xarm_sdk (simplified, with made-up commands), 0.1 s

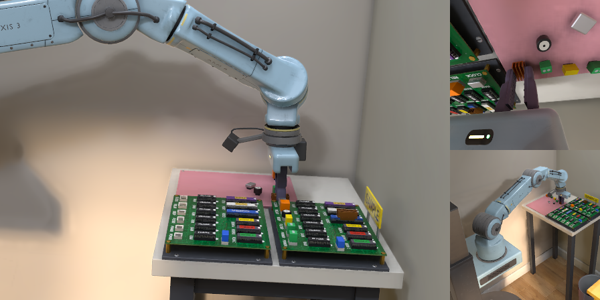R 756 153 20, 5 0 -100, -4 100 0, 14. Camera 630 -1143 416, 2 97 -24, 100 0 6
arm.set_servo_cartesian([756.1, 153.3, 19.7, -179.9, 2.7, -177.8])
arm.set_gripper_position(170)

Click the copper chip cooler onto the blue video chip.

arm.set_servo_cartesian([755.5, 152.5, 31.7, -179.9, 2.7, -177.8])
arm.set_gripper_position(5)
